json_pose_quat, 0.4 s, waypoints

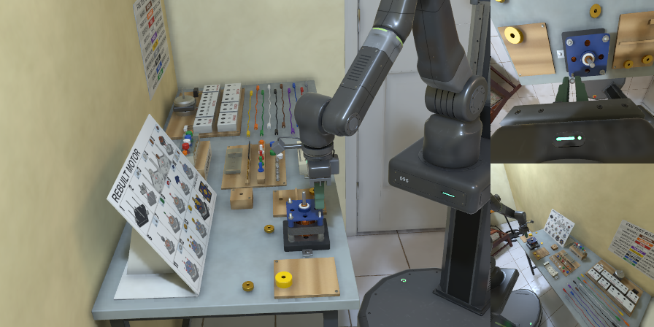R 516 -86 125, 0 0 -100, -72 -69 0, 11. Base. Camera 1355 616 826, -58 -66 -47, -71 70 -9
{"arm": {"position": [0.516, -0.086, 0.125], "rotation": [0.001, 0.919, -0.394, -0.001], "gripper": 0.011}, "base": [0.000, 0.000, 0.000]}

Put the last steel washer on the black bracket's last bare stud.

{"arm": {"position": [0.516, -0.086, 0.104], "gripper": 0.007}}
